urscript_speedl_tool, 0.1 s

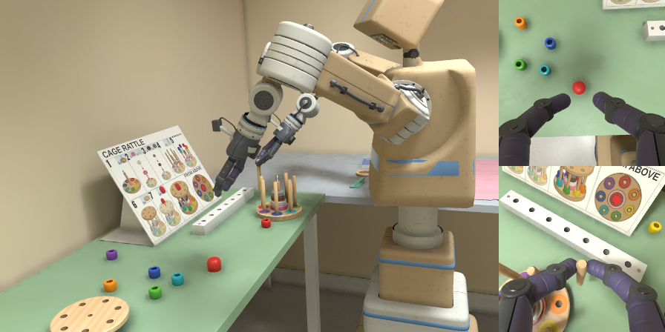R 9 342 1423, -70 71 -7, -12 -2 99, 6, tips 0 -12 145, 0 11 146. L -80 293 982, -46 87 19, 39 0 92, 22, tips 0 19 146, 0 -19 147. Base. Camera 495, -2 24 97, 100 7 0

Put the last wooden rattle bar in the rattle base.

speedl(in_tool([-0.129, -0.099, -0.041, -0.02, -0.01, -0.02]), a=5) # right
rq_move(255) # right
set_thumb([0.000, 0.000, 0.000]) # right
set_index([0.000, 0.000, 0.000]) # right
speedl(in_tool([0.000, 0.000, 0.000, 0.00, 0.00, 0.00]), a=5) # left
rq_move(209) # left
set_thumb([0.000, 0.000, 0.000]) # left
set_index([0.000, 0.000, 0.000]) # left
set_base([0.000, 0.000, 0.00])
